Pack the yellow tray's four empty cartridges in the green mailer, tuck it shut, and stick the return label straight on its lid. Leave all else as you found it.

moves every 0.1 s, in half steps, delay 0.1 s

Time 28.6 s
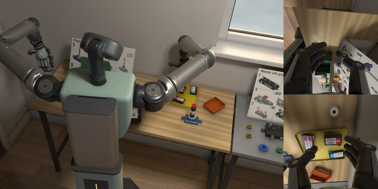C544 R572837629500600501531499595071t500455645i523543647m500543646r477544647e582739560 L366811625525597494525500597024t500522645i523480646m500480646r477480646e331726558

hold
hold
hold
R500518498
R500536498
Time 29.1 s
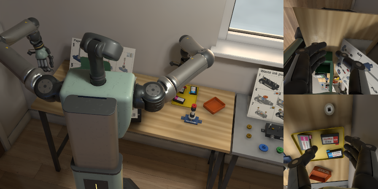C544 R573839630501600502532498595071t500455645i523543647m500543646r477544647e582740560 L366811625525597494525500597024t500522645i523480646m500480646r477480646e331726558

R498542496
R498540496
R498534498
R500524498
R500512498
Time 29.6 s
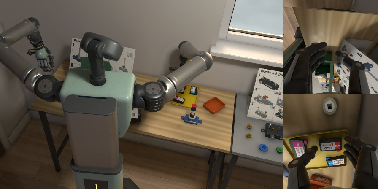C544 R573848629501600502532498595071t500455645i523543647m500543646r477544647e581745561 L366811625525597494525500597024t500522645i523480646m500480646r477480646e331726558

R500504496
R497500490
R496500483
R497500488
R500502496
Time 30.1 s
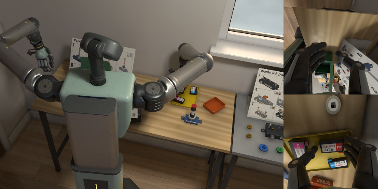C544 R572850627501600502532498595071t500455645i523543647m500543646r477544647e582746560 L366811625525597494525500597024t500522645i523480646m500480646r477480646e331726558

R502508500
R502512502
R500508500
hold
hold
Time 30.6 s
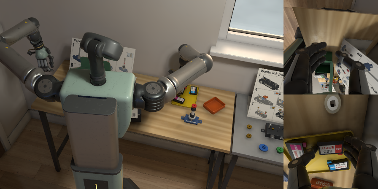C544 R572852628501600502532498595071t500455645i523544647m500543646r477544647e581747561 L366811625525597494525500597024t500522645i523480646m500480646r477480646e331726558

hold
Rt500504500i500497500m500496500r500497500
Rt500505500i500495500m500495500r500495500
Rm500495500
Rt500505500i500495500m500495500r500495500
Rt500506500i500498500m500497500r500497500
Rt500520497i500491499m500491499r500491499
Rt500533492i500485498m500484498r500485498
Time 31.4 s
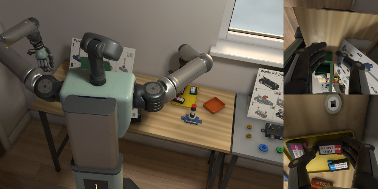C544 R572852628501600502532498595065t500457645i523539647m500540646r477540647e581747561 L366811625525597494525500597024t500522645i523480646m500480646r477480646e331726558

Rt500536490i500482497m500481497r500482497
R500490498t500536489i500480496m500479496r500480496e496494504
R500474498t500533491i500481497m500479497r500480497e500482500
R500460498t500531492i500482497m500480497r500481497e500480498
R500452498t500530492i500483497m500481497r500482497e498478500
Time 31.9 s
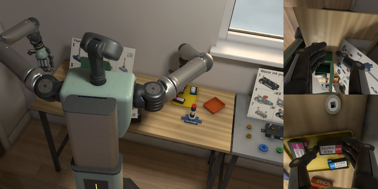C544 R572849628501600502532498595061t500460644i523538647m500539646r477539647e582744560 L366811625525597494525500597024t500522645i523480646m500480646r477480646e331726558

R500454498t500529493i500484498m500482498r500483498
R502466498t500528494
R502478498i500485498m500483498r500484498
Rt500527494
R500496498
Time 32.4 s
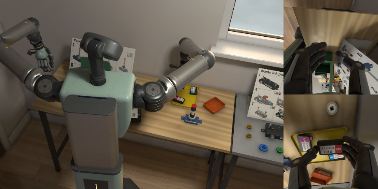C544 R572840628501600502532498595062t500460645i523538647m500539647r477539647e583740559 L366811625525597494525500597024t500522645i523480646m500480646r477480646e331726558

hold
hold
R484488482500492500500
R465474464500484500500
R451462447500478500500
R440456436500474502500
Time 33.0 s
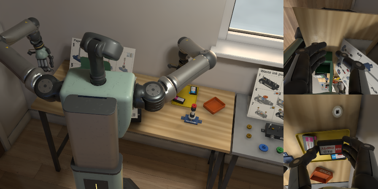C544 R569837625501600502526498597062t500460645i523538647m500539647r477539647e585739556 L366811625525597494525500597024t500522645i523480646m500480646r477480646e331726558

R432454433500472502500
R431454431498470500500e508474481
R428458432498470500500e499462488
R424460432498470500500e495462493
R422466434498468500500e490466501
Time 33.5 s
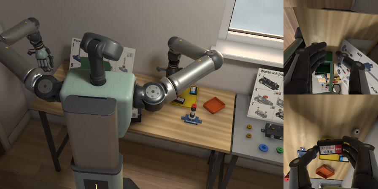C544 R548824605500600502496498600062t500460645i523538647m500539647r477539647e589730548 L366811625525596494525500597024t500522645i523480646m500480646r477480646e331726558

R420470436498468502500
R418476437498470502500
R414480439500470502500e468460523
R413486443500470500500e459454532
R411490445498470500500e451468543
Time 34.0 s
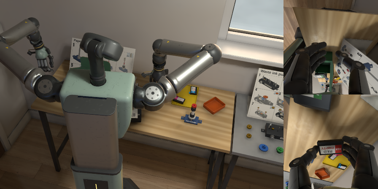C544 R525817589500600503467498594062t500460645i523538647m500539647r477539647e582720552 L366811625525597494525500597024t500522645i523480646m500480646r477480646e331726558

R407494450498470502500e443478550
R404498456498470502500e432480557
R401500464498468502500e422482560
R400502474500468502500
R397504484500468502500
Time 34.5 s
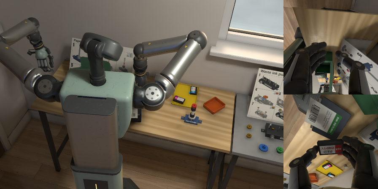C544 R498817577499600501441499581062t500460645i523538647m500539647r477539647e561714568 L366811625525597494525500597024t500522645i523480646m500480646r477480646e331726558

R398506494500468500500
R397510504500468502500e393500545
R398512512500470502500e401514540
R399512520500470502500
R403512524500470502500
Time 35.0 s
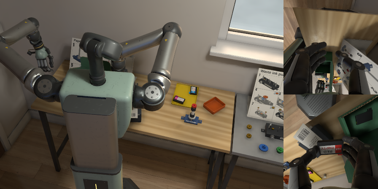C544 R468819579499600500419499559062t500460645i523538647m500539647r477539647e533717581 L366811625525597494525500597024t500522645i523480646m500480646r477480646e331726558

R403512528502470502500
R401514528502470502500
R407514527502472500500e403508500
R413512525502474500500
R432508519502480502500
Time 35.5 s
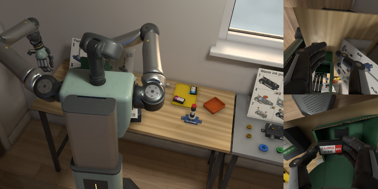C544 R441824587499600500406499535062t500460645i523538647m500539647r477539647e506720582 L366811625525597494525500597024t500522645i523480646m500480646r477480646e331726558

R459506510500486502500
R483502504
hold
hold
R500498498
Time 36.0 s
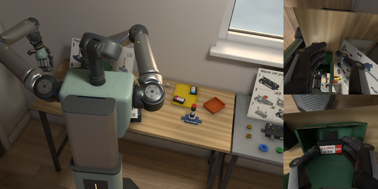C544 R433825590499600500404499526062t500460645i523538647m500539647r477539647e501721582 L366811625525597494525500597024t500522645i523480646m500480646r477480646e331726558

R500502500
R504524504
R505548509
R503564506
R502570500e485544509
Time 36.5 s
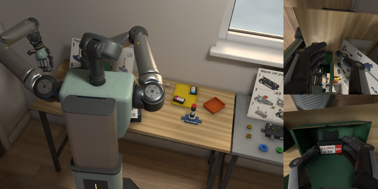C544 R433832591499600500404499527062t500460645i523538647m500539647r477539647e500728584 L366811625525596494525500597024t500522645i523480646m500480646r477480646e331726558

R502562498e481536504
R500550496
R500536498
R502522498
R504510498
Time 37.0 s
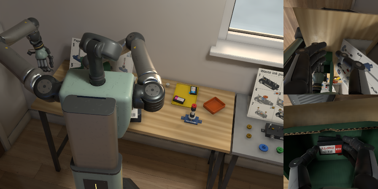C544 R433847591499600500404499527062t500460645i523538647m500539647r477539647e497735585 L366811625526596494525500597024t500522645i523480646m500480646r477480646e331726558

R502502498
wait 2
Rt500514498i500493499m500491499r500492499
Rt500499500i500499500m500499500r500499500
Ri500501500m500501500r500501500
hold
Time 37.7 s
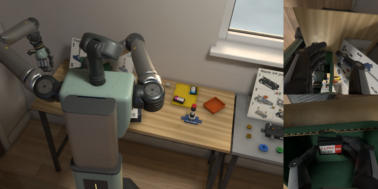C544 R433848591499600500404499527066t500457645i523540647m500541647r477540647e497736585 L366811625525596494525500597024t500522645i523480646m500480646r477480646e331726558

Rt500501500i500501500m500501500r500501500
Rt500500499i500502500m500502500r500502500
Rt500497500i500504500m500504500r500504500
Ri500505500m500504500r500504500
Rt500497500i500503500r500502500
Rm500501500
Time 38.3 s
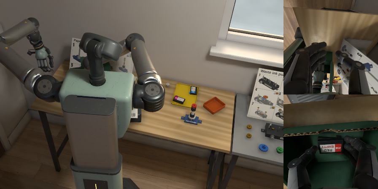C544 R433848591499600500404499527072t500455645i523544647m500545647r477544647e497736585 L366811625525596494525500597024t500522645i523480646m500480646r477480646e331726558

R502494498t500499500m500499500
R502488498m500499500
R502486496
hold
hold
